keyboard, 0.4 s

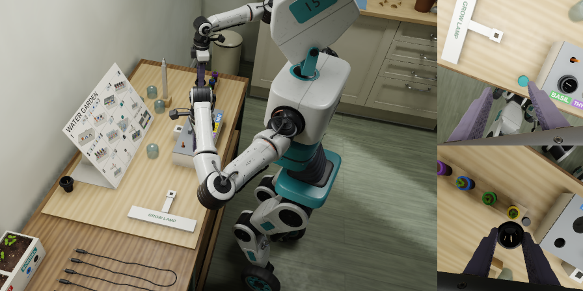R -20 984 1375, -1 100 0, 17 0 -99, 41. L -9 957 892, 0 100 0, -30 0 96, 61. Base. Camera 1148, 4 71 70, 100 -6 0

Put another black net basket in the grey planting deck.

R> d32 f1 s98 q24 x3
